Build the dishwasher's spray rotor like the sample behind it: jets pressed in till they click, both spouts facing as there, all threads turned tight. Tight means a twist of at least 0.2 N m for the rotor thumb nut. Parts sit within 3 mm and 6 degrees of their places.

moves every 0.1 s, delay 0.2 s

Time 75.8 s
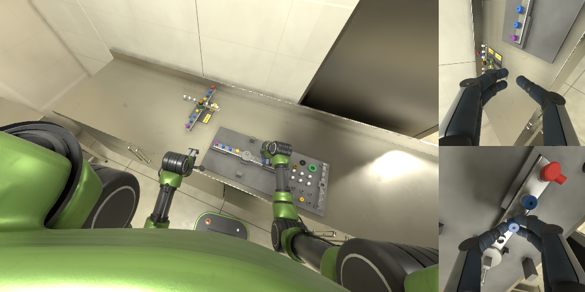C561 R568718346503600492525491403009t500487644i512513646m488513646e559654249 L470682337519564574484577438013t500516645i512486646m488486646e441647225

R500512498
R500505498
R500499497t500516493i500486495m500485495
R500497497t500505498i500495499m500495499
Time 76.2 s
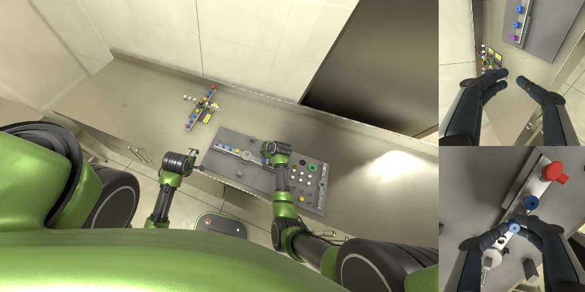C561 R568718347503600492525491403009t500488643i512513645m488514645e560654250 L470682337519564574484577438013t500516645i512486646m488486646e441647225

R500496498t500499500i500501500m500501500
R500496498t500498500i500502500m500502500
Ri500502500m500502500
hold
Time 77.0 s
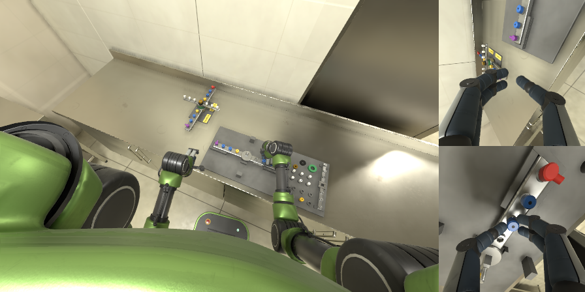C562 R567717346503600491525491403016t500483644i512516646m488517646e559654248 L470682337519564574484577438013t500516645i512486646m488486646e441647224

hold
Rt500501500
hold
R502495496
R506486492
R515481482t500502499
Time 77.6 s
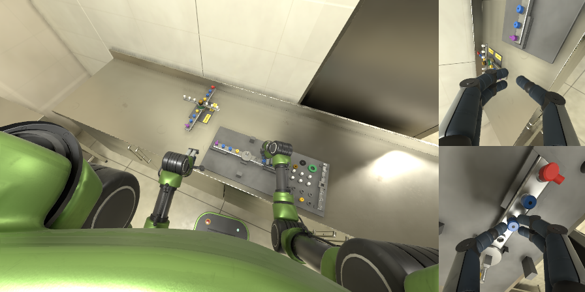C562 R567717346503600491525491404016t500484643i512517645m488517646e559654248 L470682337519564574484577438013t500516645i512486646m488486646e441647224

R526484468
R536491456501501500500t500500501i500501501m500501500
R542495449t500496502i500502501m500502500
R544498447501501500500t500495502i500502501
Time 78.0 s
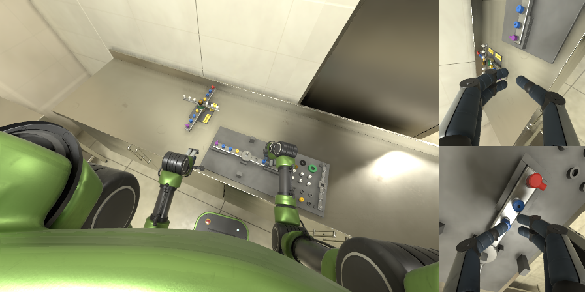C562 R571712341503600491525491403015t500485643i512517645m488517646e559654243 L470682337519564574484576438013t500516645i512486646m488486646e441647223

R545500447500501500500i500502501
R545504447500501500500t500497501m500501501
R545507447500501500500
R544509447500501500500
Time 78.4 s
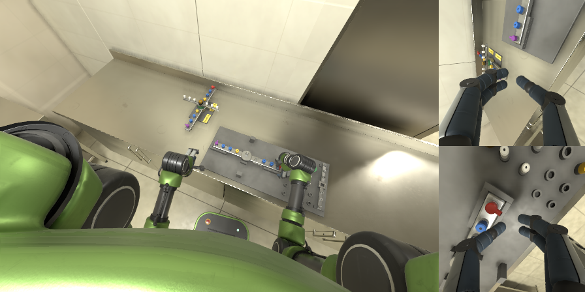C562 R585711324502600493524493403021t500481645i512519646m488519646e556655231 L470682337519564574484577438013t500516645i512486646m488486646e441647224

R544510447500501500500
R542510450
R538510455500501500500
R530510464
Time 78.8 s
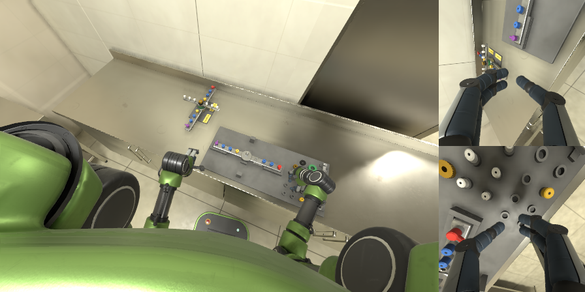C562 R599714309502600493523493403023t500479645i512519647m488520647e551654225 L470682337519564574484577438013t500516645i512486646m488486646e441647224

R522511474
R513510484
R506507492
hold
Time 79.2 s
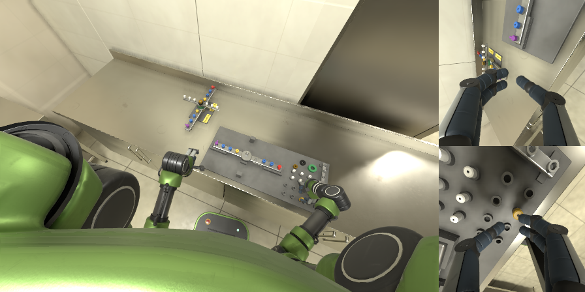C562 R611717294501600494522494403023t500479645i512519647m488520647e548654226 L470682337519564574484577438013t500516645i512486646m488486646e441647224

hold
hold
hold
hold
hold
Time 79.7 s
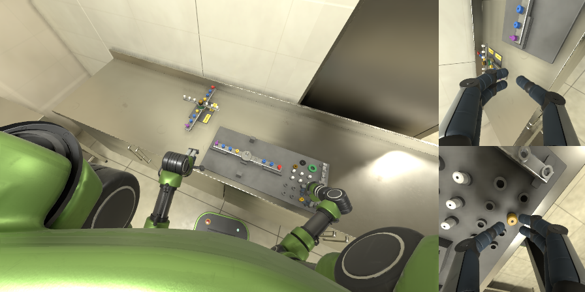C562 R613719292501600493522493403023t500479645i512519647m488520647e548654227 L470682337519564574484577438013t500516645i512486646m488486646e441647224

R500505499500501500500
R499510499
R499513499500501499500
R500513499t500504500i500495500m500495500
R500511499t500505500m500494500
R500508499i500495500
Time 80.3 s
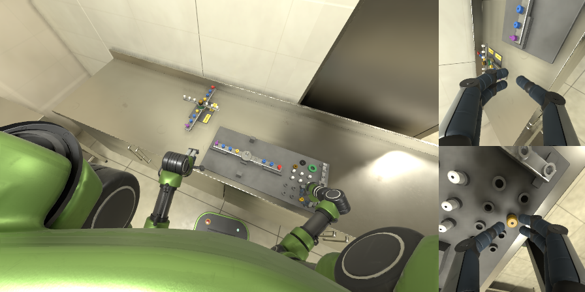C562 R613721292501600493521493402023t500479645i512519647m488520647e548654227 L470682337519564574484577438013t500516645i512486646m488486646e441647224

Rt500502499i500497499m500497499
Rt500506498i500495498m500495498
Rt500508497i500494497m500494497
R499499500t500507498i500495498
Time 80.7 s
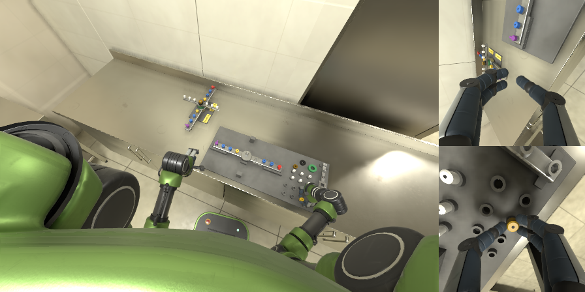C562 R613725292502600493521493402014t500483645i512515647m488515647e548654227 L470682337519564574484577438013t500516645i512486646m488486646e441647224

R499493500t500505498i500496499m500496499
R499485501
R495479505
R488478511
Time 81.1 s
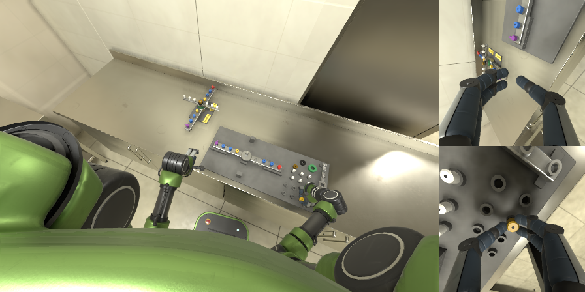C562 R613724292502600493521493402012t500485645i512514646m488514646e548654227 L470682337519564574484577438013t500516645i512486646m488486646e441647224

R477481522
R466485534500499501500
R455486546500498501500
R447486554
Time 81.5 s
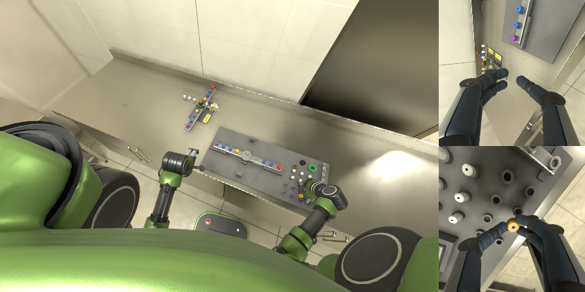C562 R608717297502600493521493402012t500485644i512514646m488514647e547654225 L470682337519564574484577438013t500516645i512486646m488486646e441647224

R442486559501498500500t500505498i500495498m500494498
R439487561501498500500t500506498i500494498m500493498
R438489562501498500500
R438491562501498501500t500507498
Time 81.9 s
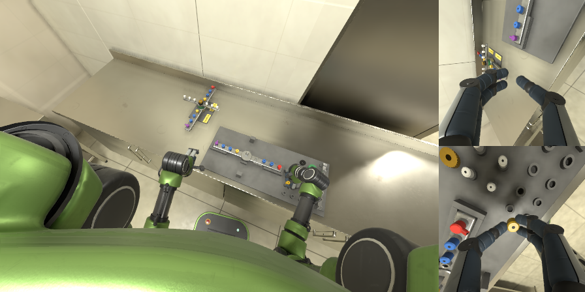C562 R592713314502600493523492403012t500485644i512514646m488514646e552654225 L470682337519564574484577438013t500516645i512486646m488486646e441647224

R441494559501498501500
R446496555501498501500
R453497547
R461498539501498501500t500506498i500496499m500495498
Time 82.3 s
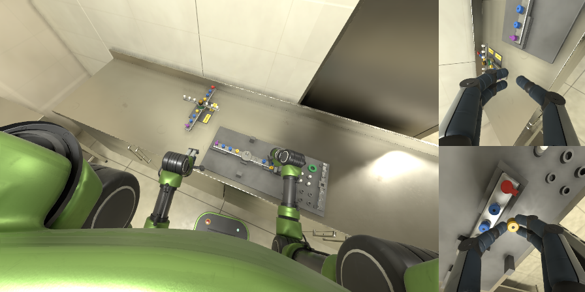C562 R572710334503600493525492404012t500485645i512513646m488514647e558655235 L470682337519564574484577438013t500516645i512486646m488486646e441647224

R470500529t500505498
R478501521
R487501512t500503499i500498499m500497499
R494500506500500500500
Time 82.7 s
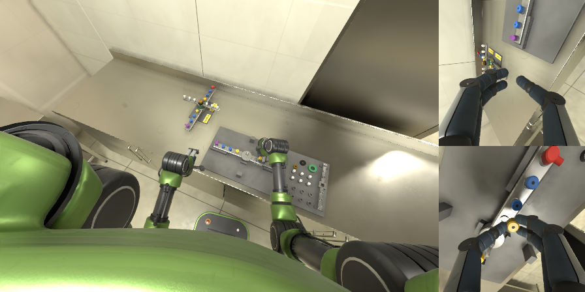C562 R560710346503600493527493404012t500485645i512514646m488514647e558654247 L470682337519564574484576438013t500516645i512486646m488486646e441647224

R498500501
Ri500497499
Rm500496498
hold
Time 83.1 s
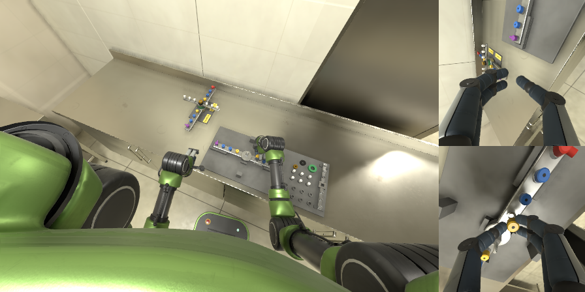C562 R557711350502600493527493404013t500484645i512514646m488514647e558653250 L470682337519564574484577438013t500516645i512486646m488486646e441647224

hold
R500504499t500504499
R501508499i500496499
R501511499
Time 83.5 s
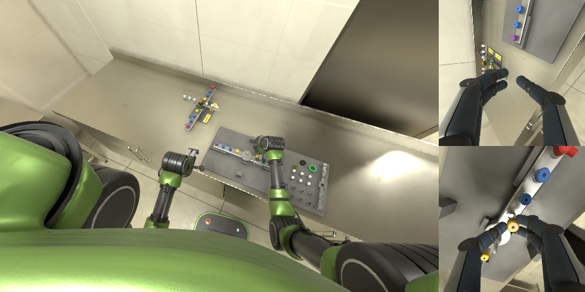C562 R557711350502600493527493404013t500484645i512514646m488514646e558653250 L470682337519564574484577438013t500516645i512486646m488486646e441647224

R501511500500500501500t500507497i500495498m500494498
R500510499t500512495i500491497m500490497
R500509499t500516493i500488495m500487495
R499509499
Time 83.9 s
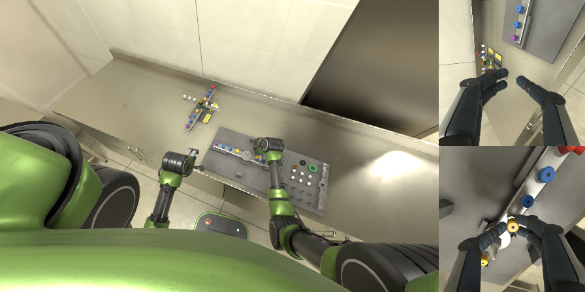C562 R557714350502600493527493404012t500484645i512514646m488514646e558653251 L470682337519564574484577438013t500516645i512486646m488486646e441647224

R500511499i500488495
R500512499m500487495
R500512499
R500513498t500517493i500486495m500485494
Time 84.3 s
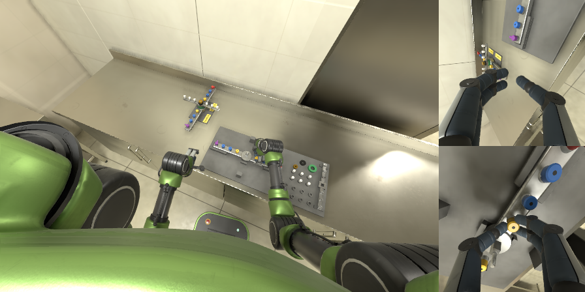C562 R557718350501600493527493404010t500486644i512513646m488514646e558653251 L470682337519564574484577438013t500516645i512486646m488486646e441647224

R500514498t500518492i500484494m500482493
R500514498t500521489i500482492m500481492
R500512498t500520490
R500505498
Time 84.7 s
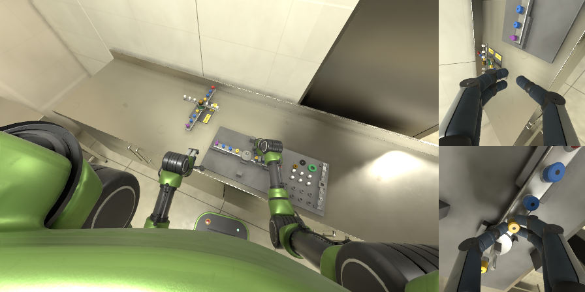C561 R557718352502600494527494404009t500487643i512513645m488514646e558653253 L470682337519564574484577438013t500516645i512486646m488486646e441647225

R500499497t500515494i500486495m500485495
R500497497t500505498i500495499m500495499
R500496498t500499500i500501500m500501500
R500496498t500499500i500502500m500502500
Rt500499500i500502500m500502500
